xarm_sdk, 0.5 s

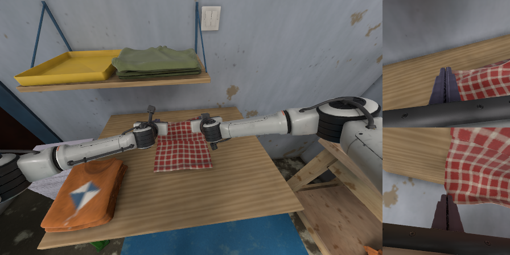R 675 -113 950, 87 -1 -49, -3 100 -8, 2. L 673 117 950, 88 0 -48, -4 -100 -8, 1. Base. Head -6 43. Camera 153 -8 1379, 73 -7 -68, -10 -100 0
right.set_servo_cartesian([674.7, -113.1, 950.3, -170.7, 60.5, -170.0])
right.set_gripper_position(11)
left.set_servo_cartesian([673.1, 116.7, 949.9, -170.7, -60.8, -10.4])
left.set_gripper_position(9)
base.move(0.0, 0.0, 0.0)
head.move(-5.7, 43.0)

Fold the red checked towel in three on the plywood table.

right.set_servo_cartesian([629.6, -115.3, 972.1, -170.4, 61.5, -169.7])
right.set_gripper_position(1)
left.set_servo_cartesian([627.9, 114.7, 970.5, -168.8, -64.2, -12.2])
left.set_gripper_position(0)
base.move(0.1, 0.0, 0.0)
